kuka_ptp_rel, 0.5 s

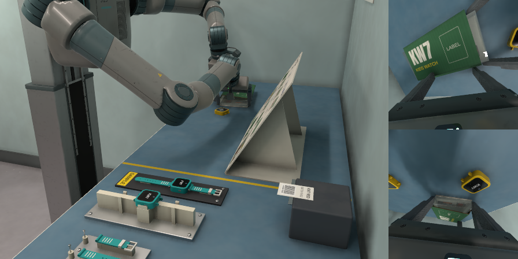R joints 53 -1 -78 90 -118 56 -15, 466 311 26, -6 70 -71, -100 -9 0, 116. L joints 79 69 -105 136 62 -92 63, 390 407 40, 1 30 -96, -14 -94 -29, 120. Torso joints 691. Base. Camera 769 -1068 472, -30 88 -38, 95 32 -1

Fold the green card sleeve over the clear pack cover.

R: PTP_REL {A1 0.01, A2 0.00, A3 0.01, A4 -0.05, A5 0.05, A6 -0.02, A7 -0.05}
R: GRIP(106.2)
L: PTP_REL {A1 0.01, A2 -0.58, A3 0.15, A4 -0.05, A5 0.09, A6 -0.94, A7 1.22}
L: GRIP(120.1)
